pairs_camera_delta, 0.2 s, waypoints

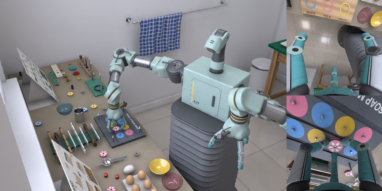R -158 186 1803, 1 82 57, 37 52 -77, 38, tips 0 -24 146, 25 15 146, -24 14 146. L 339 208 1190, 1 82 57, -92 -21 32, 142, tips 0 82 147, 71 -41 147, -71 -41 147. Base. Camera 1200, -1 -83 -56

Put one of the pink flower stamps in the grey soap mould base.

R: position x=+0 y=-7 z=-5 rotation rx=-0.1 ry=+0.0 rz=+0.0 grip=+4 thumb thumb_x=+0 thumb_y=-3 thumb_z=+0 index index_x=+2 index_y=+1 index_z=+0 middle middle_x=-3 middle_y=+2 middle_z=+0 | L: position x=+0 y=+0 z=+0 | base forward=+0 left=+0 turn_left=+0.0
